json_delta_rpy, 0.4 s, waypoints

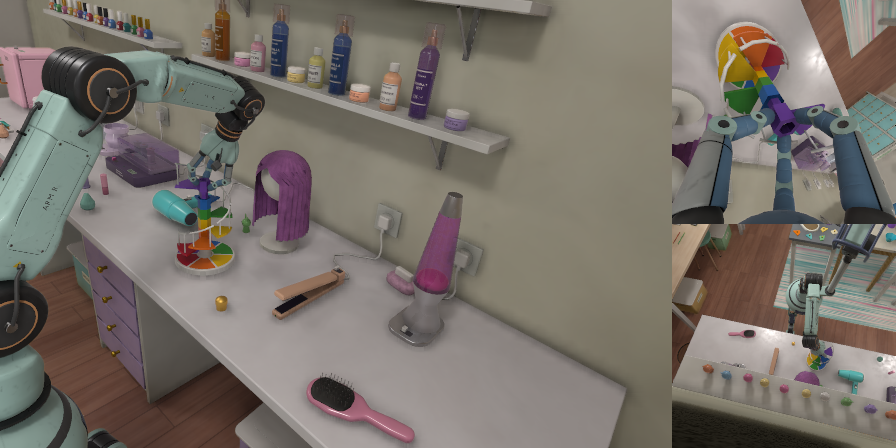R 491 105 241, -8 42 -91, -16 89 42, 26, tips 0 -21 146, 19 11 146, -18 11 146. Base. Camera -224 -682 693, 78 43 -46, 53 -84 12

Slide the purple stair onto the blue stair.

{"arm": {"position": {"x": 0.3, "y": 0.3, "z": -20.1}, "rotation": {"roll": -0.3, "pitch": 0.4, "yaw": 0.0}, "grip": 0.08, "thumb": {"thumb_x": 0.0, "thumb_y": 6.5, "thumb_z": -2.5}, "index": {"index_x": -8.0, "index_y": -3.9, "index_z": -3.0}, "middle": {"middle_x": 6.9, "middle_y": -2.9, "middle_z": -1.8}}, "base": {"forward": 0.0, "left": 0.1, "turn_left": 0.0}}
